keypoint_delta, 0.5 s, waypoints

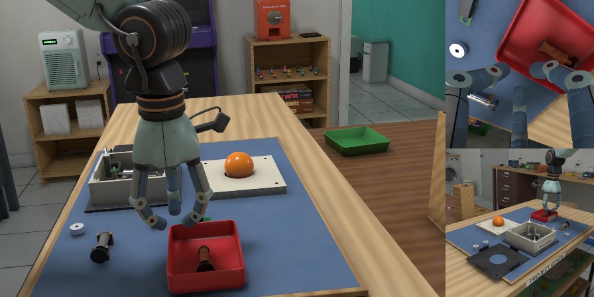R -86 312 584, 0 100 4, 9 4 -100, 27, tips 0 -22 147, 19 11 147, -19 10 146. Base. Camera 388, -2 35 94, 100 6 0

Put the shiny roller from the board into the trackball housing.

R388513507497482553496504547t500501500i500500500m500500500 B500500500
